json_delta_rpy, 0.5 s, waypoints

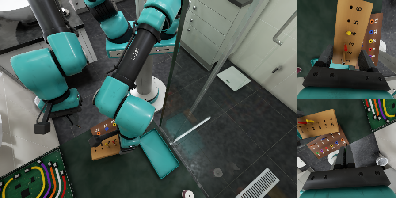R 681 -287 194, 27 3 -96, 13 -99 1, 4. L 749 -137 120, 5 -32 -95, -99 -14 0, 69. Camera 890 -66 630, -50 7 -86, 13 99 0

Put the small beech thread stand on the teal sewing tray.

{"right": {"position": {"x": -11.3, "y": 24.6, "z": 0.1}, "rotation": {"roll": 0.4, "pitch": 0.1, "yaw": 2.2}, "grip": 0.00}, "left": {"position": {"x": -26.9, "y": -12.9, "z": 9.7}, "rotation": {"roll": -0.4, "pitch": 0.1, "yaw": -21.2}, "grip": 0.63}}
